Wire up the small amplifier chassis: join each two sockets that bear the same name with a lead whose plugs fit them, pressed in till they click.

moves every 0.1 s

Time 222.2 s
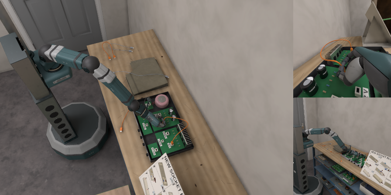C556 R526839428576562520532491406000t520540603i520550605m507544570e419751472

Ri505478484m500500497
R498525502m500500497
Rm500500497
R498522502t502523485
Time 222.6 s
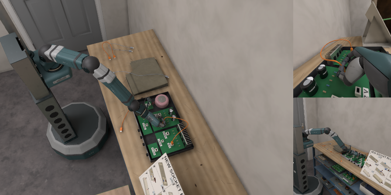C556 R526839428576562520532491406000t520540603i520550605m507544566e419751472

R499509502t501517490i503484490m500500501
R500496502t499506498i501497498m500499505
R500493502t498496502i499507502
R497493501t498495502i498508502m500500506
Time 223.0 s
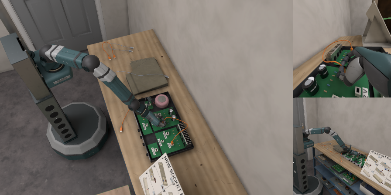C556 R526838429575563521532493406000t518538606i520555607m507543570e418748473

R488494497499501499500i498508502m500500505
R481497493499502500500i498504501
R486500495i500501500
hold
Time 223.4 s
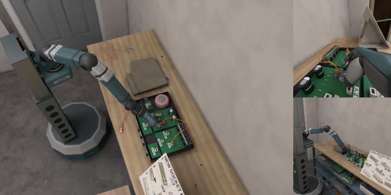C556 R520836427575563519531492405002t517535607i518560608m507543574e417744472

Rt500501500i500499500
Rt500501500i500499500
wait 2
Rt500504500i501495500
hold
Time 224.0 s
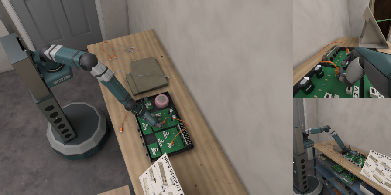C556 R520836427575563519531492405000t517536607i518558608m507543574e417744472

Ri500494500
Rt500502500i500495500
R499500500t500503500
R496497499t500504500i500498499
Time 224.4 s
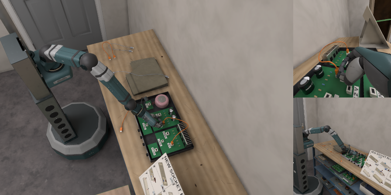C556 R520836427575563519531492405000t517539607i519552609m507543574e417744472

R491492498500501499500t501502498i501496497
R483484496500502499500i501497498m500500498
R476477494500503500500m500500497
R468471492500504500500t500502499m500500497
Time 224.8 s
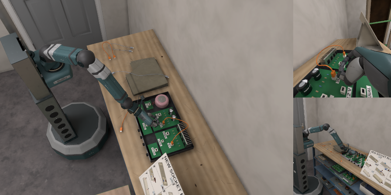C556 R513830425576563517528492404000t518540606i520551608m507543573e413735471

R464467491500504500500m500500497
R467469493500504501500m500500497
R472473494500503501500
R480482496500502500500m500501498
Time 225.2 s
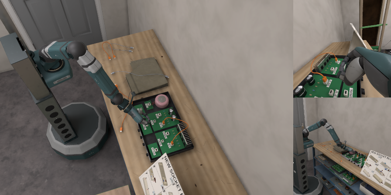C556 R499817422577563512523492403000t518540606i520551608m507543569e404720472

R488489497500502500500
R495495498
hold
hold
hold
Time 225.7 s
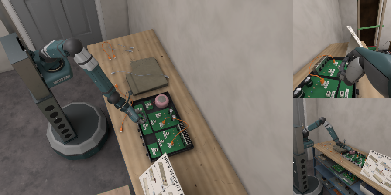C556 R496814421577563511521492403000t518540606i520551608m507544568e402717472

Rt500501499 B497500502
B488500507
B476500515
B463499521
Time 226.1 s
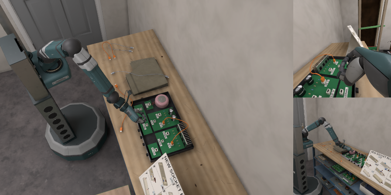C556 R494814422577563513523492403000t518539606i520551608m507544568e398717471

R499499500 B452499527
Ri500499499 B444499531
B440498534
R500500501500500500500 B437498537
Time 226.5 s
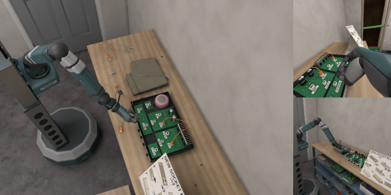C556 R482814424575563520532492406000t518539606i519551608m507544568e382717464

B437498537
B439498535
B445498532
B454499527
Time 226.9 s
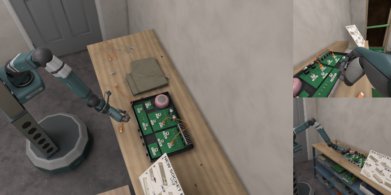C556 R468814425572563528542492410000t518539606i519551608m507544568e365717455

B465499520
R501501500 B476500514
B489500507
B503500504
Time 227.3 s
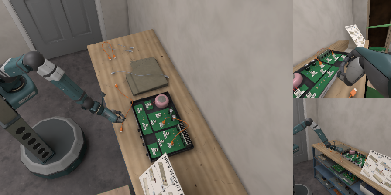C556 R462814424571563531546492412000t518539606i519551608m507544568e358717450

B516500506
B528500510
Ri500498499 B539500515
B548501519
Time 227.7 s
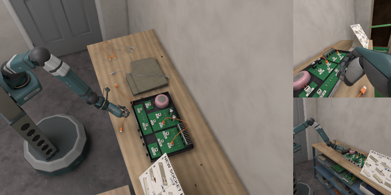C556 R470814436571563533548492413000t518539606i519551608m507544568e365717459

B556501521
B561501521
B564501521
B564501522
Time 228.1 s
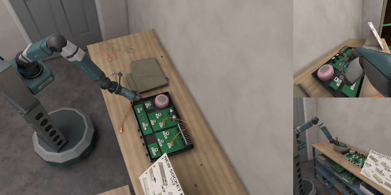C556 R488814468568563537554492416000t518539606i519551608m507544568e382717484

B562501520
B558501519
B551501517
B541501513
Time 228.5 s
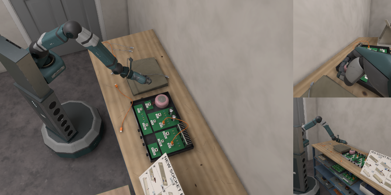C556 R502814496566563541558492419000t518539606i519551608m507544568e396717509

B529501509
B517500505
R499499499
hold
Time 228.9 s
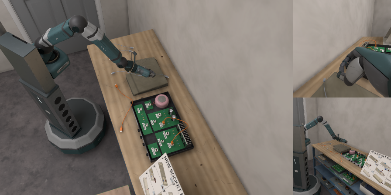C556 R508814510565563542560492420000t518539606i519551608m507544568e401717518

hold
hold
hold
hold
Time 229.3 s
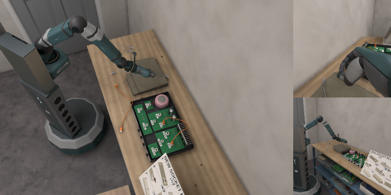C556 R508814510565563542560492420000t518539606i519551608m507544568e401717518

R497501500501501502500
R494502500503502505500t500499500i500502500m500500501
R489503499506503509500t500493502i499510501m500500502
R484505499509505513500t499487501i498516500
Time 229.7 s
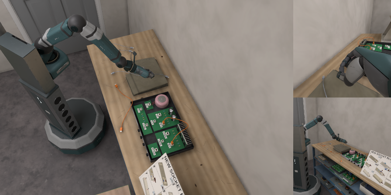C556 R506815510563565544559498419000t517539606i519552608m507544568e399715518

R479507499512507517500t500487500i498516500m499500502
R476509499513509519500t500491499m499499505
R475509499512510520500i499504500
R475509499512510521500t500499500i500500499m500500503
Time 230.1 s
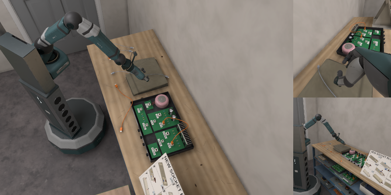C556 R496818510551571549546526415016t517525606i517569608m506543573e395710518

R475509499511511522500i500499500
R476509499510511521500
R475510499509512521500
R475510499509513522500
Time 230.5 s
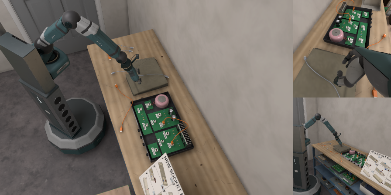C556 R483823510535576554516552416016t517525606i517569608m506544574e394709517

R475510499508513522500
R475510499507513522500
R475510499506513522500
R475510499505513523500
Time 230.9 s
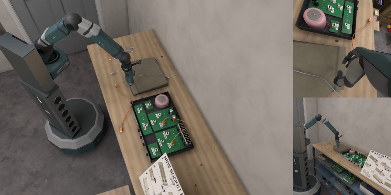C556 R472827509521579557481561423016t517525606i517569608m506544574e396712516

R475510500504513523500
R475511500503513523500
R476511500502513523500
R476510500501512523500
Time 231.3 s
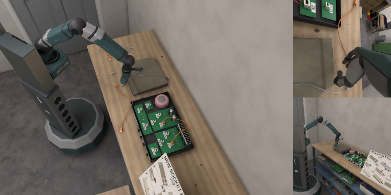C556 R462831509508581558450553432016t517525606i517569608m506544574e402719514

R475510500500512523500
R475511500499512523500
R476511501498511523500
R476510501497510523500
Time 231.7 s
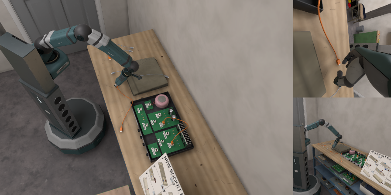C556 R449836509488581557421527444016t517525606i517569608m506544574e407729512

R478509500497509521500
R482508500497507518500
R488506500498505513500
R492504500499503508500
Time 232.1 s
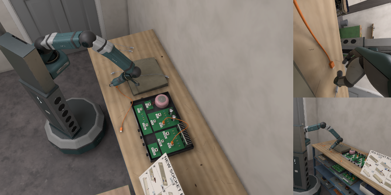C556 R441839509474579556412505453016t517525606i517569608m506544574e411739511

hold
R499500501500500501500
R500500501
hold
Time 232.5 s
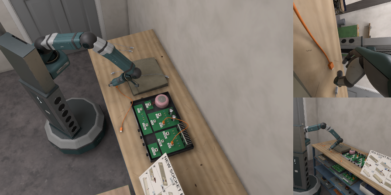C556 R440840509471578556411500454016t517525606i517569608m506544574e412740511

R500501500
R500505500
R500510500
R501517500
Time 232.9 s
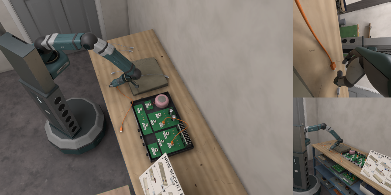C556 R440842509471578556411500454016t517525606i517569608m506544574e412742511

R501522500
R500519501
R500512500
R500505500
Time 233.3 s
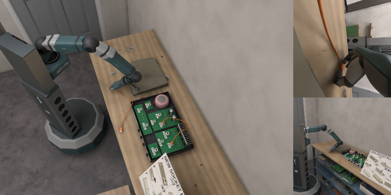C556 R440850509471578556411500454016t517525606i517569608m506544574e414748510

hold
hold
Rt501505500i501495500
hold
hold
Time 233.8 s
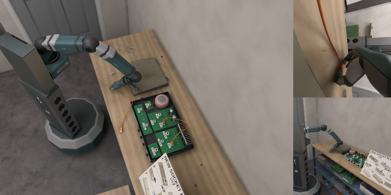C556 R440850509471578556411500454011t518529606i518565608m506544574e414748510

Rt500502500i500495500
Ri500495500
Rt500497500
Ri501495500
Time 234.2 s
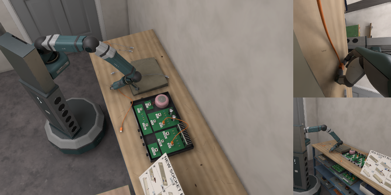C556 R440850509471578556411500454009t517529606i518562608m506544574e414748510

Ri501495500
hold
Ri501495500
hold
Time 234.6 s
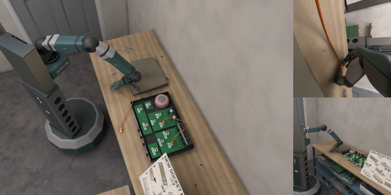C556 R440850509471578556411500454009t517527606i519557607m506544574e414748510

Ri500496500
Ri500496500
Rt500504499i500498499
Rt501512496i502491495m500500497
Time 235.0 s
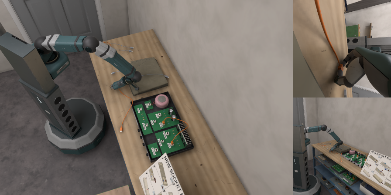C556 R440850509471578556411500454007t518528606i519556607m506544574e414748510

Rt502519492i504485490
Rt502520490i504482487m500500497
Rt502520488i504479485m500500497
Rm500500497
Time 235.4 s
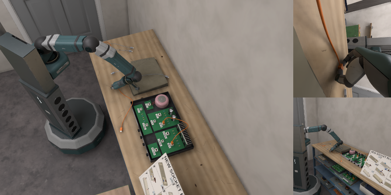C556 R440849509471578556411500454005t518531607i519557609m506544570e414748511

Rm500500497
R499501500
R499497500m500500497
R499489500
R499480500t501517488i504479485m500500497
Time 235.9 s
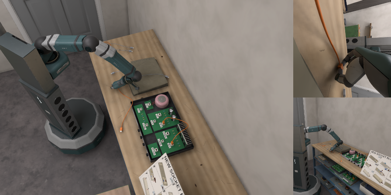C556 R440848509471578556411500454004t518532608i519557609m506544566e413746511

R499478500t500513491i503483488m500500497
R500480500t500509493i503486491
R500486500t499507494i502487492m500501498
R500493500
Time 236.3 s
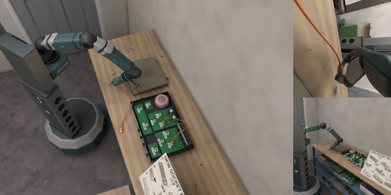C556 R440839509471578556411500454004t518531608i518558609m506544563e412740511

hold
hold
hold
hold
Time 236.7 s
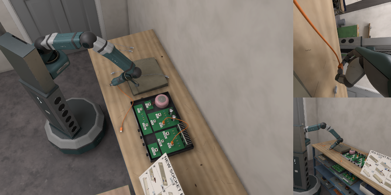C556 R440839509471578556411500454005t518532608i519558609m506545563e412740511

hold
R500497498500500497500
R501494496501499494500
R502487493502498489500
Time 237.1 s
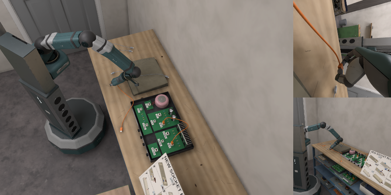C556 R440838508474579556411504454005t518532608i519558609m506545563e410737511

R503482491502497483500
R504477488501496479500
R504475486501495477500t499508494i502485491
R505474486500494476500t500510493i503484489
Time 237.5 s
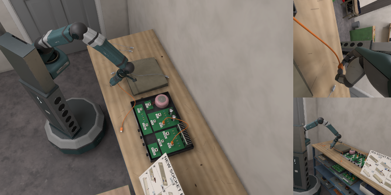C556 R443829503494582557419530449005t518532608i519558609m506545563e400719509

R505473487498493475500t500507495i502486492
R505473487497492475500t500507495
R505474486496492476500
R506475486495492477500
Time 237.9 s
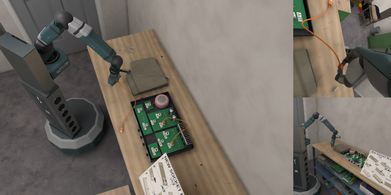C556 R445819498516582555439552440005t518531608i518557609m506545563e385702510

R508476484493492477500
R515483478492492478500
R523490472491493479500
R530495466489493479500t499508494i503485490
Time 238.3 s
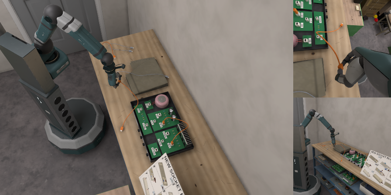C556 R451810489536579550466561428005t518531608i518557609m506545563e375695511

R532497463487493479500t500511493i504484489
R532498462486493479500t500513492i504482488
R532498462485494480500t500515491i504480486
R531499463484494481500t500517489i505479484
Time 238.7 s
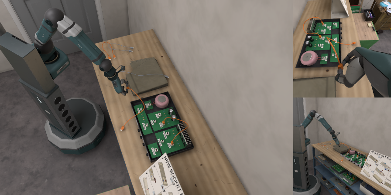C556 R468808471557573539495550414005t518531608i518557609m506545563e378698506

R530500466484494483500t501519487i506477482
R527507474485494485500i505477482
R524517482486495486500t501519488
R520528492488495488500i505478483
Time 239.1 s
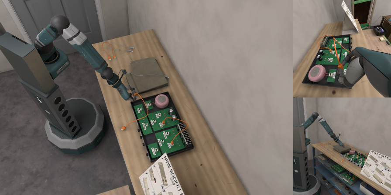C556 R480810460569566529513529405005t518532608i519557609m506545563e385705501

R518535499489495490500
R517538503490495491500
R516538504490495491500i505477482
R515537504490495491500
